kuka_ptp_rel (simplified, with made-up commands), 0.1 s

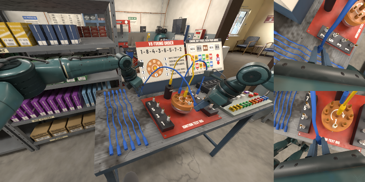R joints 106 80 -96 118 99 -72 -5, 431 -303 1037, 31 29 -91, 68 -73 0, 14. L joints 102 13 -99 75 102 -63 3, 563 -40 1034, 22 -34 -91, -84 -54 0, 14. Torso joints 394. Base. Camera 118 -4 1341, 83 -4 -55, -5 -100 0

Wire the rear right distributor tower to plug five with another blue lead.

R: PTP_REL {A1 -0.83, A2 0.77, A3 0.29, A4 -2.87, A5 2.17, A6 3.05, A7 -4.79}
R: GRIP(0.3)
L: PTP_REL {A1 0.94, A2 -0.41, A3 -0.99, A4 2.95, A5 -3.30, A6 3.14, A7 7.77}
L: GRIP(0.1)
